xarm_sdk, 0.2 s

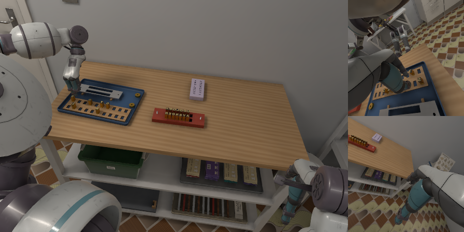R 469 -595 237, 0 0 -100, 100 0 0, 119, tips 21 -13 152, 30 130 154, 6 130 155. L 672 368 86, 1 -3 -100, 91 42 -1, 7, tips 21 -39 153, 24 -77 155, 9 -54 92. Base. Camera 19 -418 831, 67 27 -69, 43 -90 6
right.set_servo_cartesian([468.8, -595.5, 236.8, 180.0, 0.0, 90.0])
right.set_gripper_position(850)
right.move_thumb(21.3, -13.5, 151.9)
right.move_index(29.9, 129.6, 153.6)
right.move_middle(5.7, 130.3, 154.5)
left.set_servo_cartesian([671.6, 368.0, 86.2, -179.6, 1.7, 114.7])
left.set_gripper_position(47)
left.move_thumb(21.5, -38.7, 152.7)
left.move_index(23.6, -77.4, 154.8)
left.move_middle(8.9, -54.0, 92.5)
base.move(0.0, 0.0, 0.0)

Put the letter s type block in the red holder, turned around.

right.set_servo_cartesian([469.1, -595.6, 237.3, 180.0, 0.0, 90.0])
right.move_thumb(21.3, -13.4, 152.0)
left.set_servo_cartesian([664.6, 396.6, 72.3, -179.9, 0.7, 108.8])
left.move_thumb(21.7, -39.0, 152.7)
left.move_middle(8.8, -54.3, 92.2)
base.move(0.0, -0.1, 0.0)
